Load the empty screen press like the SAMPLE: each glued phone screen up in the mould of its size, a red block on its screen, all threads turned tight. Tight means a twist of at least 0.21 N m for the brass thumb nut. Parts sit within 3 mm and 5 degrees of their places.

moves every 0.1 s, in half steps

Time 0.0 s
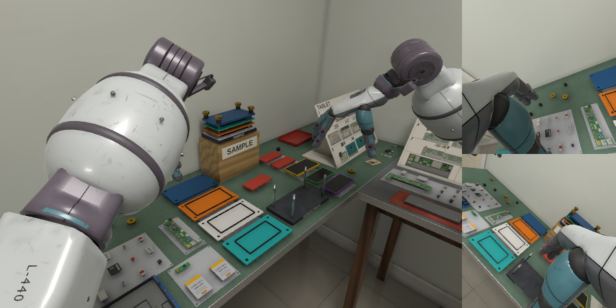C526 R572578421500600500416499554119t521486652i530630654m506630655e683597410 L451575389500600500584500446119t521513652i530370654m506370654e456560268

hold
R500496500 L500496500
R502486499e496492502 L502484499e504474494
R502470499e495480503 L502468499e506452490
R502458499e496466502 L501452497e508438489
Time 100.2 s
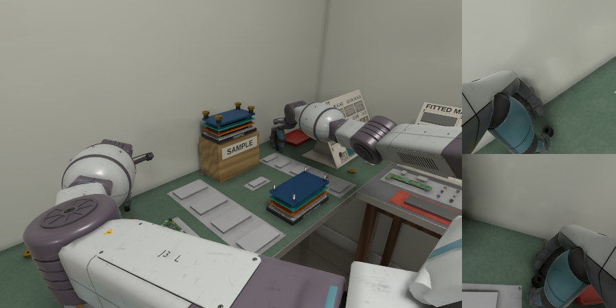C526 R557647574500600500473500596035t521530653i534586654m509586655e607585443 L400642455500600499561499421034t521470653i534415654m509414654e444570324

L501500502
hold
L501500502
hold
Rt500500501
hold
Rt500503500i500497500m500496500
Rt500506499i500496500m500495500
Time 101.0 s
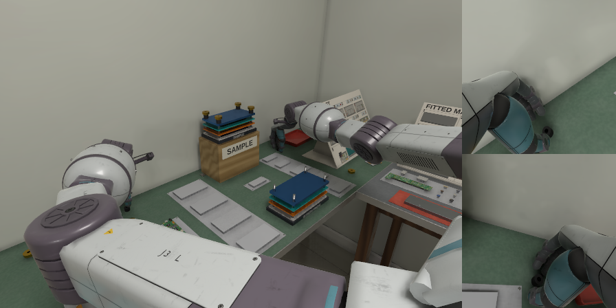C526 R557647574500600500473500596032t521531654i534584654m509583655e607585443 L400642455500600500561500421034t521470653i534415654m509414654e445570324

R501502502500498500500t500507499i500496500m500495500
Ri500496500m500495500
Rt500504500i500496500m500495500
Rt500503500i500496500m500495500
R500502500t500504500i500496500m500495500
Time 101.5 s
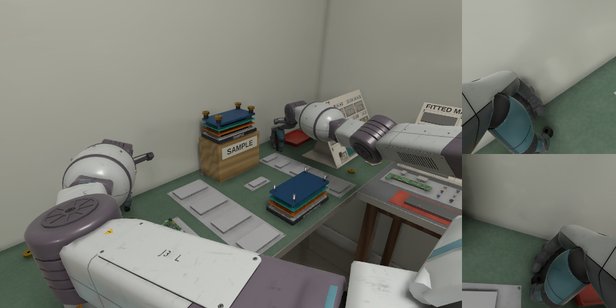C526 R557647574500600500472500596018t521538653i534578654m509575655e606585444 L400642455500600500561500421034t521470653i534415654m509414654e445570324

Rt500504500i500496500m500495500
Rt500505500i500496500m500496500
Rt500501500i500496500m500499500
Rt500502499i499500500m500498499
Rt501508498i499498499m499495498
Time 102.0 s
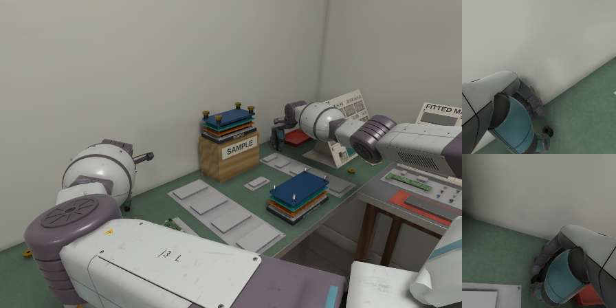C526 R557647574500600500472500596014t521539653i533573654m509572655e606585444 L400642455500600500561500421034t521470653i534415654m509414654e445570324

R498496501t501515496i499496498m499493497
R500484500t502519494i499493498m499491496
R501472497t501517495i499493498
R502466490i499492497m500492496
R502468472500498500500t499511497i499493498m500493497
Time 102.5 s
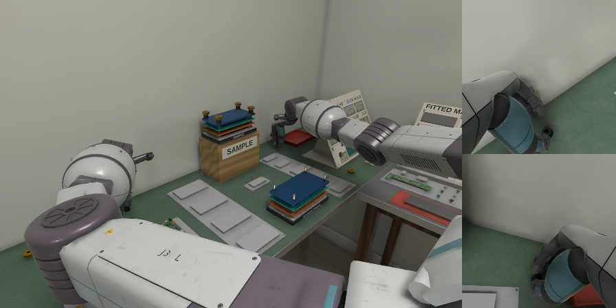C526 R557641573500600500472500596007t523544653i534573654m509570654e610587443 L400642455500600500561499421034t521470653i534415654m509414654e445570324

R505472448500496500500t499509497m500494498
R510478426498496501500t499511497e597570480
R513478406498496501500t500513496m500493497e608564475
R516480393498494501500t500515495i498493497
R518478390496494502500
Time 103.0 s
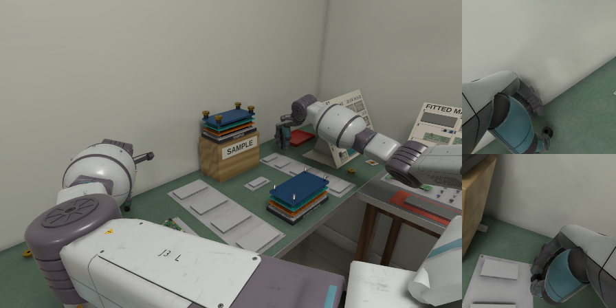C526 R559635553500600502468498595008t522543653i534572654m509570654e635604437 L400642455500600499561499421034t521470653i534415654m509414654e445570324

R521480391496494500500
R525478393496494500500
R528476396496494500500
R533476396496494500500
R535476397496494500500
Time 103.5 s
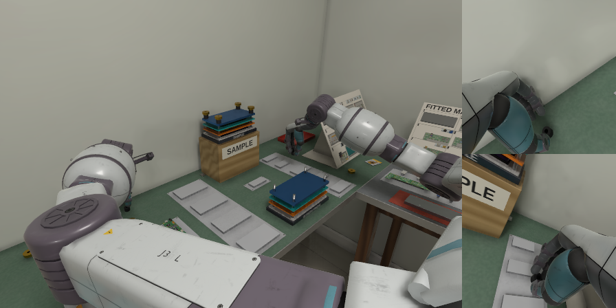C526 R566629525500600502463498593008t521544653i533573654m509570654e659610428 L400642455500600500561499421034t521470653i534415654m509414654e445570324

R536474399496494500500e585490473
R536472399496492500500
R536470399496492500500
R534470398496492500500
R532470399496494500500
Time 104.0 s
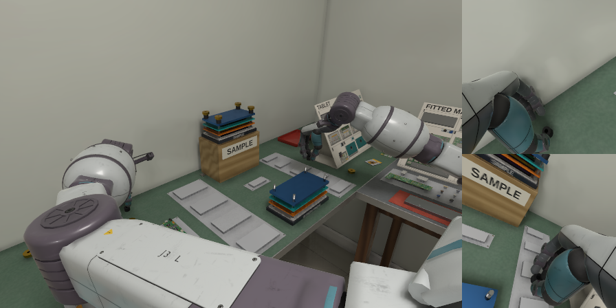C526 R575621495500600501457499590008t521543653i533573654m509570654e681607420 L400642455500600500561499421034t521470653i534415654m509414654e444570324

R531472397496494500500
R528474396497492499500
R524480401497492499500
R520490411497494499500
R517498431497496499500
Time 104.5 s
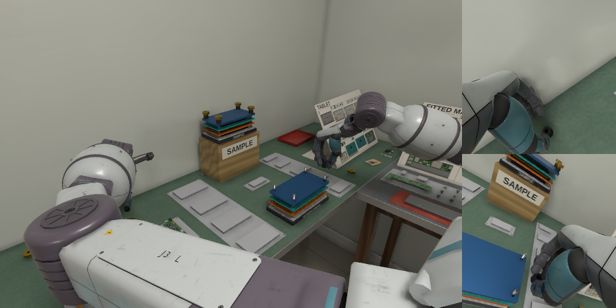C526 R582617470500600501452499588008t521543653i533573654m509570654e697601412 L400642455500600500561500421034t521470653i534415654m509414654e444570324

R511506454
R506506477
Rt502512496m499494497
R500502500498498501500t502509498i499493498m499495498
hold
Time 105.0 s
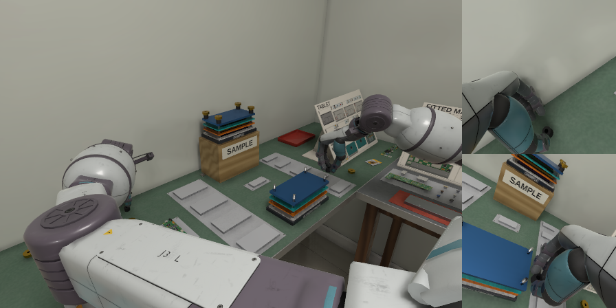C526 R583618465500600500451499587008t521543653i534573654m509569654e701601409 L400642455500600500561499421034t521470653i534415654m509414654e444570324

Rm500496498
R496500497t502510497 L500504500
R489502492502500504500 L499514498
R485506488504500504500 L499526498
R487512488504500504500 L498532496
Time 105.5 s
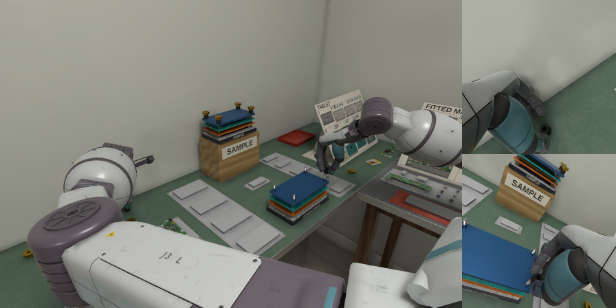C526 R580618463498600502451497587008t521542653i534573654m509569654e700602409 L400645454500600499561499421034t521470653i534415654m509414654e445571324

R492514493 L499532498503502501500
R496514497 L500528500
R500516500 L500518500500500500500
R500520500
R502526499m500497499
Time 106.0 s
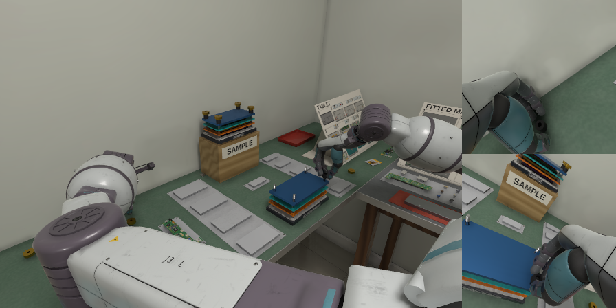C526 R580623463497600503451496587008t521543653i534573654m509569654e700605407 L400650454500600500560500420034t521469653i534415654m509414654e446574324

R500526500t501511497
R499520498t502513496i498492497m500496498
R499514498t502515495i498491497m499495498
Rt502512496i498492497 L500502500
Rt502514496i498491497
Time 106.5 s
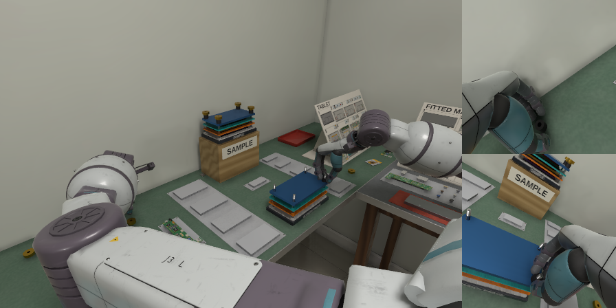C526 R580627463497600503451496587008t521543653i534573654m508569654e701607405 L400650454500600500560500420034t521470653i534415654m509414654e446574324

Rt501509498i499493498m500497499
Rt501505499i499496499m500498500 Lt500497500i500503500m500503500
Rt500501500i500499500m500499500 Lt500495500i500504500m500504500
Rt500500499i500500499m500500499 Li500504500m500504500
Rt500499499i500500499m500501499 Lt500495500i500505500m500504500
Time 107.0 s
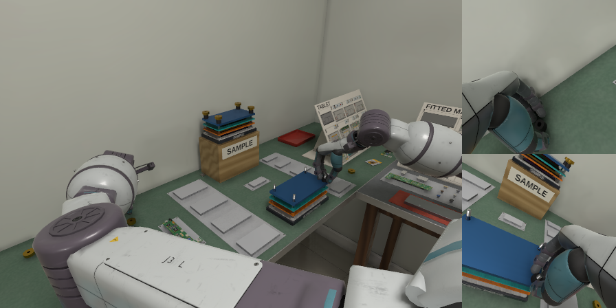C526 R580626463497600503451496587010t521542653i534575654m508571654e701607405 L400650454500600500560500420028t521467653i533419654m509418654e446574324

Ri500501500 Lt500495500i500505500m500504500
Rt500499500m500501500 L499504503t500495500i500505500m500504500
R498494501t500496500i499504500m500505500 Lt500494500i500505500m500504500
R498484501t500492501i499509500m500513501 Lt500494499i500505500m500504500
R498470501t500489501i500512500m500517500 Lt501492499i500505500m500504500
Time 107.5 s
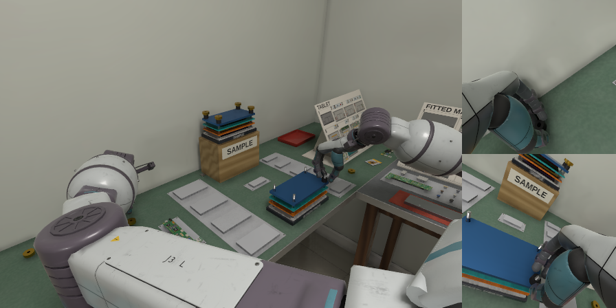C526 R580624463497600503451496587025t521536653i533582654m508580654e701606406 L400650454500600500560500420016t521462654i534427655m509425654e446574324

R499458503t500488500i500511500m501514500 L498506501t500493499m500505500
R505454506500502500500t500492500m501507500 Lm500504500
R516466514500508500500i500502500 L498504501t500496499i500502499m500500499
R533486530498516501500 L498498501t501490497i499505498m500502498
R553504547497520499500 L498486501t502483495i499507497m499505497
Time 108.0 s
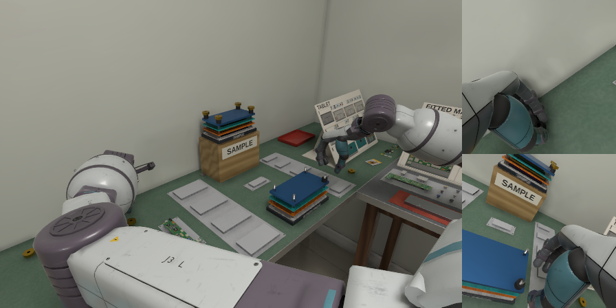C526 R585616467496600502458496590044t521526653i533590654m509590654e701602408 L400650454500600500560500420009t521458653i534430654m509427654e446574324

R566518561499524498500 L504474498t502483494i498508497m499507497
R572526567499526498500 L514464497t502484495m499508497
R575534572499528498500 L530464494500502500500i498509497
R572538576498530496500 L556468492500506500500
R568542578500532496500 L583476487500506500500
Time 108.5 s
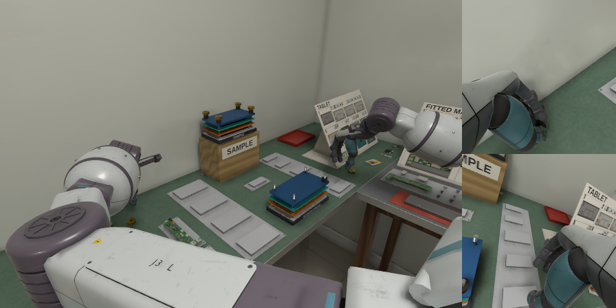C526 R602623483497600501478499598044t521526653i533590654m509590654e705604402 L406642453500600500559501419007t521457652i534430654m508428654e442570319

R565542579500532496500 L601478483500506500500
R565542579501532497500 L609478481499506498500
R567540578501532497500 L612480482499508498500
R564540573501528497500e490502507 L614482483497508499500
R555536564501524497500e491500509 L614482483497506499500
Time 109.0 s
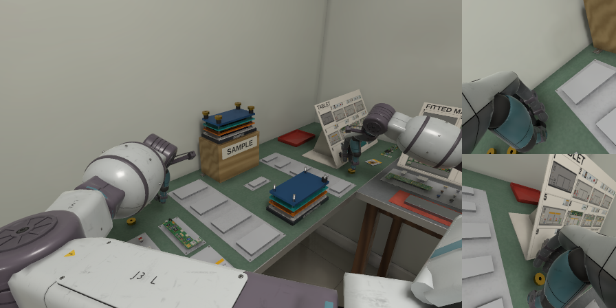C526 R621634506499600500508500600044t521526653i533590654m509590654e703606403 L438636448499600501553501415007t521457653i534430654m508428654e437567311

R543530550501520497500 L614480483498506496500
R527524531501514497500 L614484481498506496500
R515514517501508497500 L612480482497506499500
L612480482497508499500
L614480481499508498500
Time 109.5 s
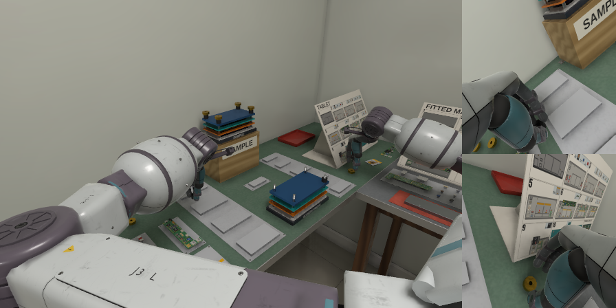C526 R626639512500600499518501598044t521526653i533590654m509590654e701607404 L467630443499600501548501413007t521457653i534430654m508428654e437566311

L614482481499506498500
L614480483497506499500
L613480483497508499500
L613480483497508499500
L613480483497506499500
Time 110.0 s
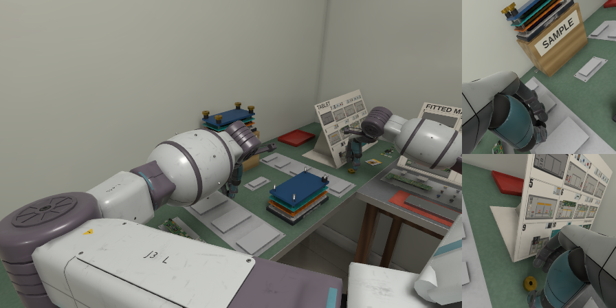C526 R626639512501600499517501598044t521526653i533590654m509590654e701607404 L494626439500600500544500410007t521457653i534430654m508428654e440565318

L612478482500506500500
L612480482500508500500
L613482483499508498500
L613482483497506499500
L606486484498506501500
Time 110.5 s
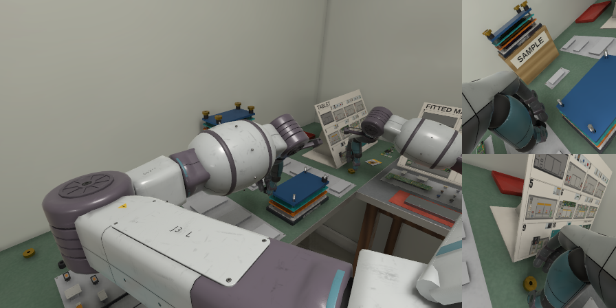C526 R626639512501600499517500598044t521526653i533590654m509590654e701607404 L527620434500600500538500407007t521457653i534430654m508428654e448564331

L596492485498508501500
L577500488
L550504493499504498500
L527506495
hold
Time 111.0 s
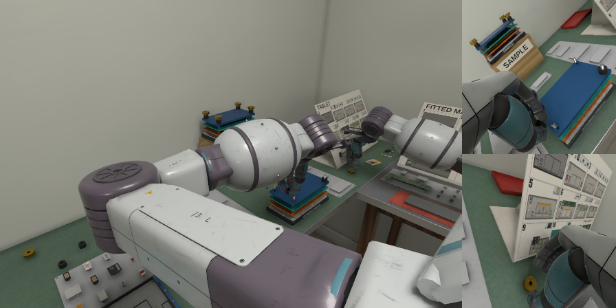C526 R626639512501600499517500598044t521526653i533590654m509590654e701607404 L542620431500600500534500406007t521457653i534430654m508428654e455564340

L502502499
hold
hold
L506500504503500501500
L513502504506500499500
L521506505508500498500
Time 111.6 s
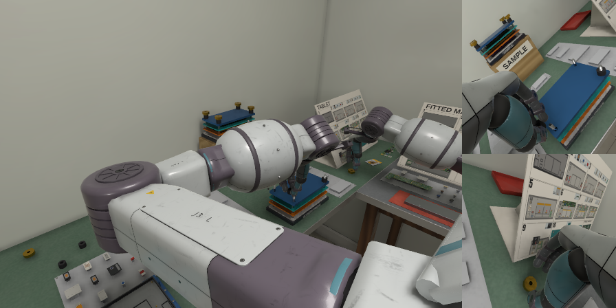C526 R626639512500600499517500598044t521526653i533590654m509590654e701607404 L543620432500600502534501406007t521457653i534430654m508428654e455565340

L521508507510500497500t501486496i498510497
L514510506
L505514502
L500514500
L500514500
